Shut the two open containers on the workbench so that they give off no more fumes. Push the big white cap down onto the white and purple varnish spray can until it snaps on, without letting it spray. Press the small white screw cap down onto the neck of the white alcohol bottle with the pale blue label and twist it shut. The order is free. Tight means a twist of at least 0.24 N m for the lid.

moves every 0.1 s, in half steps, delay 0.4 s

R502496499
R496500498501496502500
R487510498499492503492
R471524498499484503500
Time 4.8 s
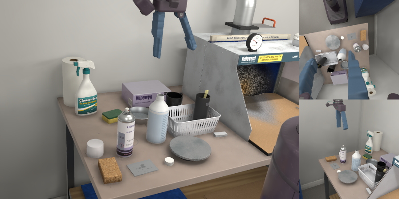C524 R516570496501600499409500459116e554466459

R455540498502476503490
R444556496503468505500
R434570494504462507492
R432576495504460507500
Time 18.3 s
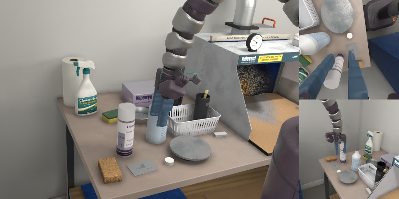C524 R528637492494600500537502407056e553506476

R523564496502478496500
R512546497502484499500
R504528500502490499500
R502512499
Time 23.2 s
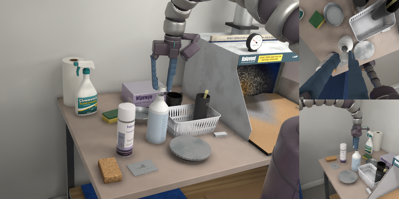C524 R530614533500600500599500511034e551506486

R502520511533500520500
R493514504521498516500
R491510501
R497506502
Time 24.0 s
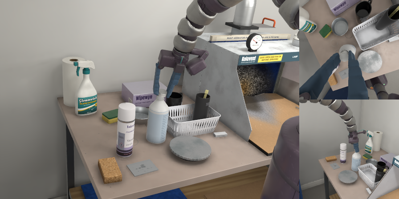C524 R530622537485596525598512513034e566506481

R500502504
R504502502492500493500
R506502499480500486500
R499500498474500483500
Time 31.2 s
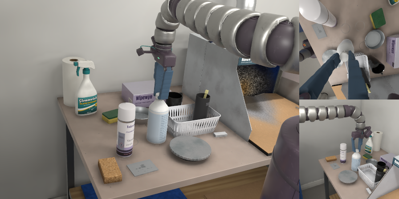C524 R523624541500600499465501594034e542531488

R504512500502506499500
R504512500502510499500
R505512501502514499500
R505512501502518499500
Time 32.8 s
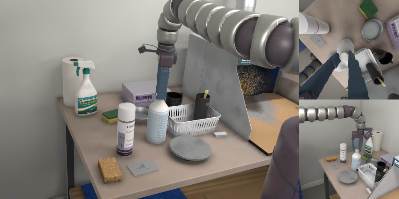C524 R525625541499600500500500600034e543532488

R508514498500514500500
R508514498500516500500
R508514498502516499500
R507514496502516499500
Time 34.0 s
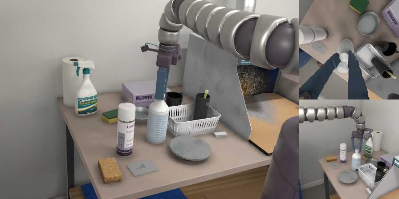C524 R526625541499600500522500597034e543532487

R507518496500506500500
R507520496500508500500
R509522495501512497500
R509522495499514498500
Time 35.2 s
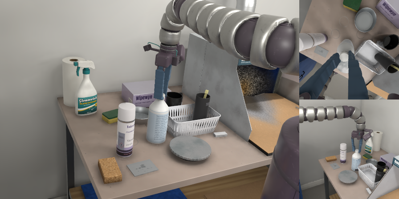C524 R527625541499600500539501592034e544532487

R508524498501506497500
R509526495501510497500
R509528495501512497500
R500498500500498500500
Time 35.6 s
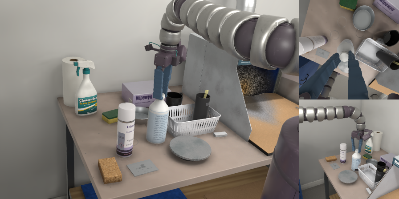C524 R527625541499600500544501590034e544532487

R500498500500500500500
hold
R505498497
hold
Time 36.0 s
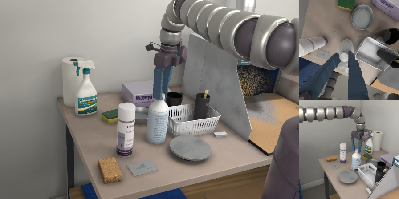C524 R527625541499600500547501588034e544531487

R504500500
R505504497499500498500
R507508496
R507512496
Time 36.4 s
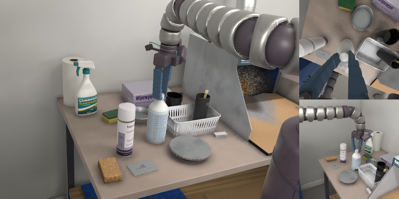C524 R527625541499600500548501588034e544531486

R510516497500502496500
R510518497500506496500
R511520496499510498500
R510522494499514498500
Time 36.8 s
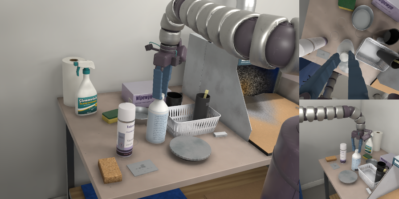C524 R527625541499600500548501588034e544531486

R510522494501518497500
R510522494501520497500
R510522494499520498500
R509522495498520497500
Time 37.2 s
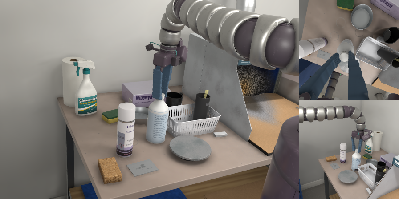C524 R527625541499600500553501585034e544532487

R510522494500522496500
R500498500500498500500
hold
hold
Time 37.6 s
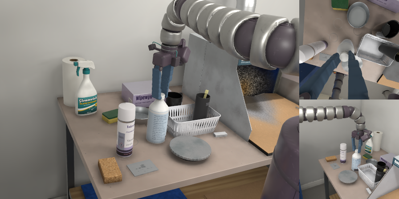C524 R528625540499600500563501577034e544532486

hold
hold
R504498500
R506498499502502499520
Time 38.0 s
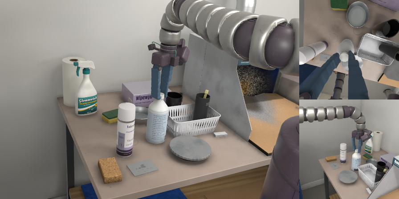C524 R527625540499600500562501578034e544532486

hold
hold
R502494499
R502492499
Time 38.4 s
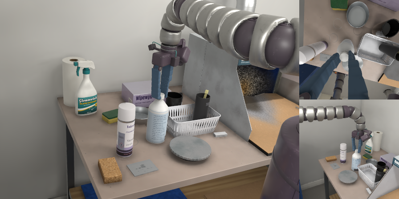C524 R528625540499600500563501578035e544531486

R504486500
R505476501500500500504
R510454497
R515430489500500500515
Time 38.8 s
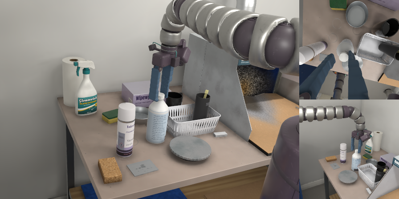C524 R528625540499600500563500578054e544531485

R523414475
R528412465499500498507
R525428467
R519452477e503460489
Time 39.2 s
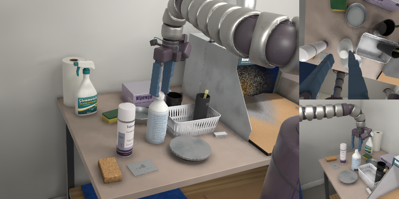C524 R529615540499600501563500578068e545525484

R513476490e501474502
Re502492503
hold
hold
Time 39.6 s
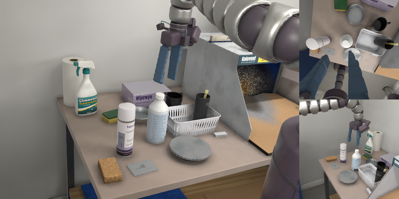C524 R534601534499600501563500578075e547513477

hold
hold
hold
hold
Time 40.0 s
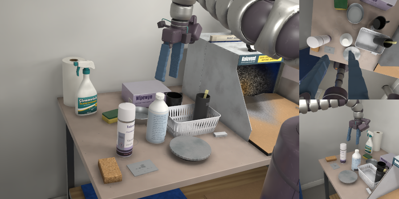C524 R534600533500600500563500578075e547512477

hold
hold
hold
hold
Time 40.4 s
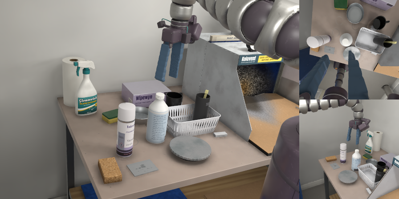C524 R534600533500600500563500578075e547512477

hold
hold
hold
hold
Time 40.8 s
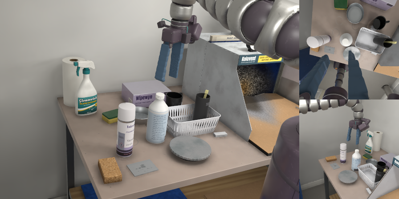C524 R534600533500600500563500578075e547512477

done
